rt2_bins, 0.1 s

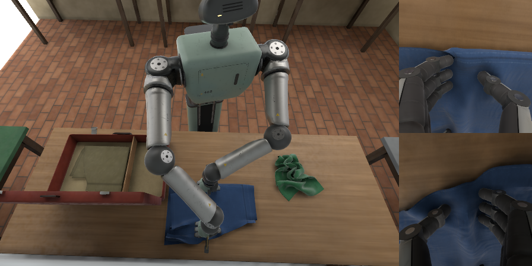R 620 -167 21, 2 -3 -100, -26 -96 2, 43, tips 0 -32 145, 23 28 147, 0 29 146, -23 27 146. L 429 -115 21, -1 -2 -100, 25 97 -2, 38, tips 0 28 145, 23 -27 146, 0 -28 146, -23 -27 147. Base. Camera 700 -230 1100, -50 12 -86, 23 97 1

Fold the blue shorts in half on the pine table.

0 128 128 128 128 128 128 178 128 132 127 128 126 127 128 126 127 128 126 127 128 128 128 128 128 128 184 128 126 127 128 128 127 128 129 127 128 129 127 128 128 128
